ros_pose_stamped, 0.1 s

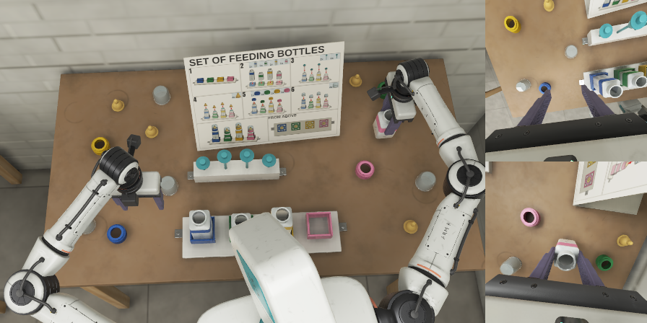R 576 -451 76, 0 0 -100, 99 -13 0, 53. L 457 249 176, 0 0 -100, -22 -98 0, 78. Base. Camera 0 83 1446, 37 -7 -93, -23 -97 -1
right_pose: {position: {x: 0.5755, y: -0.4511, z: 0.0756}, orientation: {x: 0.752, y: 0.659, z: -0.001, w: 0.001}}
right_gripper: {position: 0.0527}
left_pose: {position: {x: 0.4573, y: 0.2487, z: 0.1764}, orientation: {x: 0.994, y: -0.108, z: -0.001, w: 0.001}}
left_gripper: {position: 0.0778}
base: {forward: 0.0000, left: 0.0000, turn_left: 0.000}

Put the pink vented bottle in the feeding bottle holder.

right_pose: {position: {x: 0.5568, y: -0.4298, z: 0.1042}, orientation: {x: 0.752, y: 0.659, z: -0.001, w: 0.000}}
right_gripper: {position: 0.0437}
left_pose: {position: {x: 0.4765, y: 0.2200, z: 0.1717}, orientation: {x: 0.986, y: -0.168, z: -0.001, w: 0.001}}
left_gripper: {position: 0.0378}
base: {forward: -0.0001, left: 0.0000, turn_left: 0.000}
